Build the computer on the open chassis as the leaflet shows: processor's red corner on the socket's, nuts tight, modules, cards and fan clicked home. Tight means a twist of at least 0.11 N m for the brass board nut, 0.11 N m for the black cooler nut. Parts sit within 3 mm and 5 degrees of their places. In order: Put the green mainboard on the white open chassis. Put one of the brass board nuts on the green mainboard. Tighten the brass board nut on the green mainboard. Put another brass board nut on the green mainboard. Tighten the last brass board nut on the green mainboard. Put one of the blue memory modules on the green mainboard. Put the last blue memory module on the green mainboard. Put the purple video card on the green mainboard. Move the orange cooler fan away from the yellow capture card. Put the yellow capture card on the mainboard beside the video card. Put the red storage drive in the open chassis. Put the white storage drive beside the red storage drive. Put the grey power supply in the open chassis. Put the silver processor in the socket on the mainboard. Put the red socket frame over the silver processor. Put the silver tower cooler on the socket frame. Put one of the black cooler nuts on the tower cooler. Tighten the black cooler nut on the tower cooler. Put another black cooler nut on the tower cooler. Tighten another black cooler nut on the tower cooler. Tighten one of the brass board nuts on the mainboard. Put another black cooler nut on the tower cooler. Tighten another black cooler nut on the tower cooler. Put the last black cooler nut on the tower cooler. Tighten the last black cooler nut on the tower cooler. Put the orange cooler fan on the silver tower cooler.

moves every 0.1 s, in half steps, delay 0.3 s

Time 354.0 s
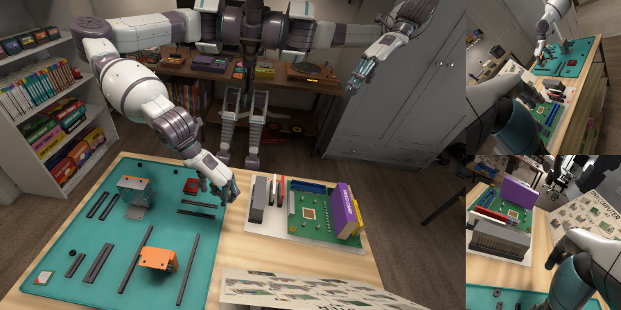C542 R496641350501600500586500449041t522513652i523596642m508554593e393560437 L624579436500600500574500567119t521512652i534373655m509371655e694564545

R400502458498526501500t500501501i501497499e476496525
R400504461500526503500t500499500i500499500e480498522
R400496458498526501500t500502499e483496520
R400500458500526500500t500502499i500498500m500500499e486498517
R400502458500526500500t500500498i500501500m501500500e491500511
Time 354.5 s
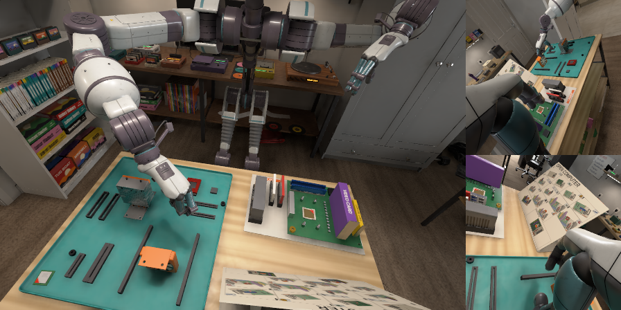C542 R469641339501600500572500430027t524524635i525590635m508554593e385559445 L624579436500600500574500567119t521512652i534373655m509371655e694564545

R400500458498526501500t500502499i500501500m501500500e492500509
R400500458498526501500t500501499m500500501e494502508
R400500458498524501500e497502503
R400502458498524501500m499500500e500502500
R402500457498526501500e503504497
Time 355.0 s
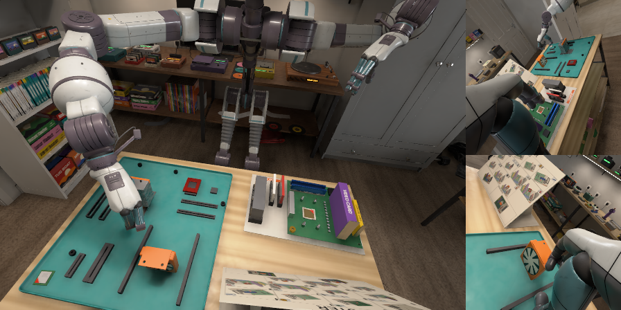C542 R442641327501600500553500415026t524525634i525589635m509554593e382559449 L624579436500600500574500567119t521512652i534373655m509371655e694564545

R402500457498526501500e508502491
R400500458498526501500
R400502458498526501500
R400508458500526503500
R404518457500526503500
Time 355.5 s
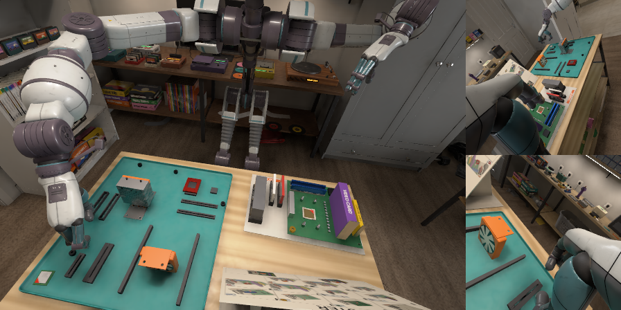C542 R415641316501600500531500405025t524526633i525590635m508554593e382560449 L624579436500600500574500567119t521512652i534373655m509371655e694564545

R407530458497524503500e533524467
R418554464497520503500e539536462
R430570470497518503500
R454578479500512503500
R476574486500508503500
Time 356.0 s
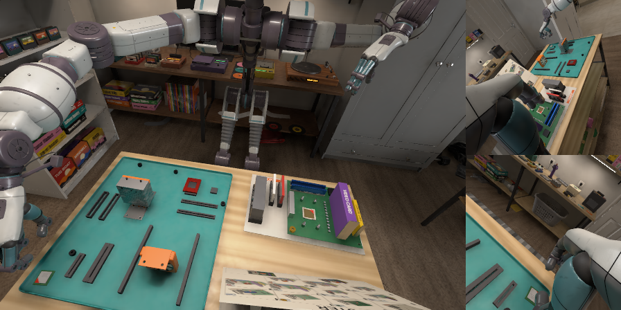C542 R388645305501600500508500400025t524526633i525590635m508554593e389566442 L624579436500600500574500567119t521512652i534373655m509371655e694564545

R492558494
R499538498
R500518500
R502508499
hold
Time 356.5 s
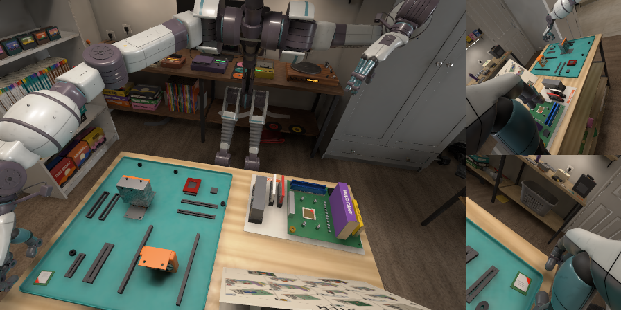C542 R377663301501600500498500400025t524526633i525590635m508554593e400580434 L624579436500600500574500567119t521512652i534373655m509371655e694564545

hold
hold
hold
hold
R502498499
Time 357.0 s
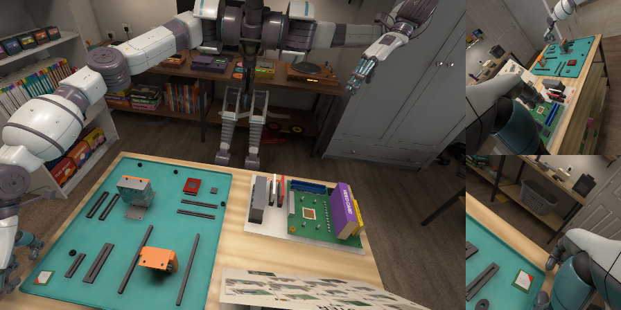C542 R377665300500600499498499400025t524526633i525590635m508554593e401581433 L624579436500600500574500567119t521512652i534373655m509371655e694564545

hold
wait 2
R512512498
R523526496
R530540496
R529544494
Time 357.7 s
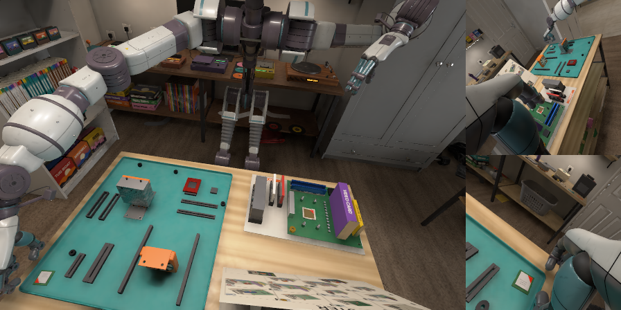C542 R377665300500600499498499400025t524526633i525590635m508554593e401581433 L624579436500600500574500567119t521512652i534373655m509371655e694564545

R520540496
R509528498
R501518502
R500518503i499503502
R500518503503500500500
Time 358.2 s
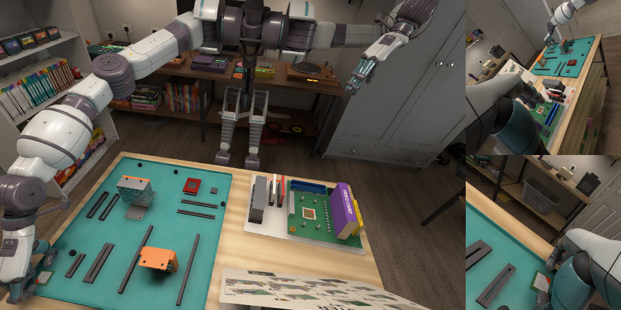C542 R384674299500600499498499400024t524526633i525588634m508554593e405586431 L624579436500600500574500567119t521512652i534373655m509371655e694564545

hold
R501516502i499504503
Rt500502500i500501502
Rt500505500i500497502
R500516500
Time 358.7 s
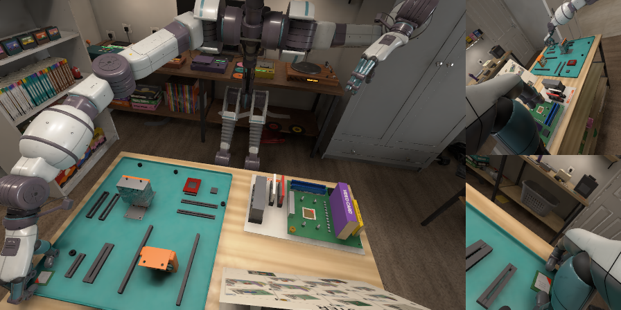C542 R384674299500600497497497400024t524526633i525588634m508554593e404587432 L624579437500600500574500567119t521512652i534373655m509371655e694564545

Rt500504500i500497501
Rt500503500i500497501
Ri500497501
Rt500502500i500497502
Rt500502500i500497502
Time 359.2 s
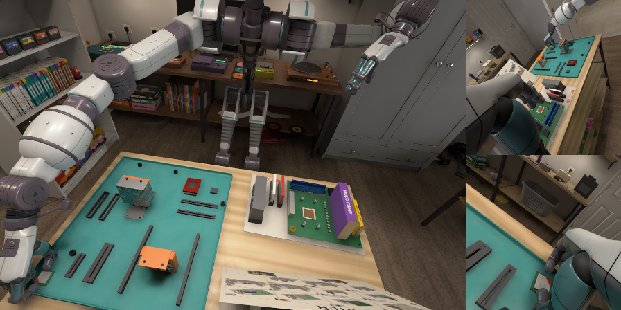C542 R384674298500600497497497400018t524531633i526585634m508554593e405587432 L624579437500600500574500567119t521512652i534373655m509371655e694564545

Rt500503500i500497501
Rt500503500i501496501
Rt500503500i501496501
Rt500503500i500496501
Ri500495500
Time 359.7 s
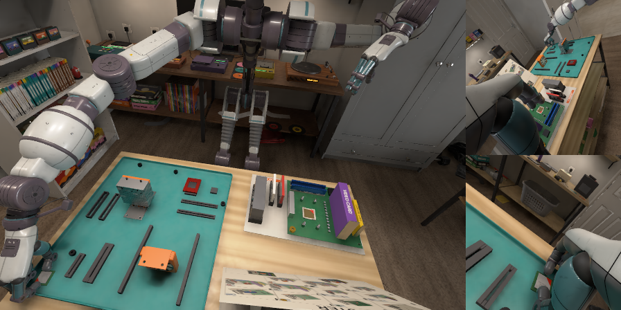C542 R384674299500600497497497400011t524535633i526580635m508554593e405587432 L624579437500600500574500567119t521512652i534373655m509371655e694564545

Rt500503500
Rt500503500i501495500
Rt500504500i501495500
Rt500504500i501495500
Ri501494499
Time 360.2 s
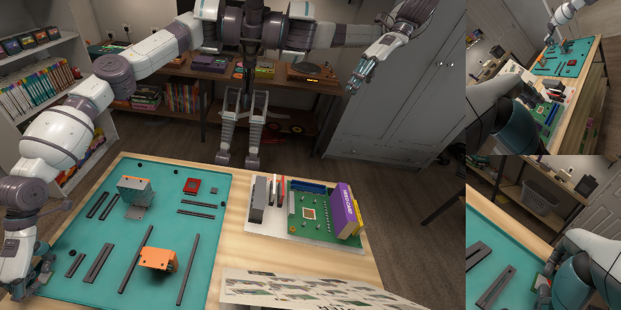C542 R384674298500600497497497400006t524539634i526577636m508554593e405587431 L624579437500600500574500567119t521512652i534373655m509371655e694564545

Rt500503499i501494499
Rt500503499i501494499
Rt500503500i501494500
Rt499503500i500495500
Rt500502501i500496501
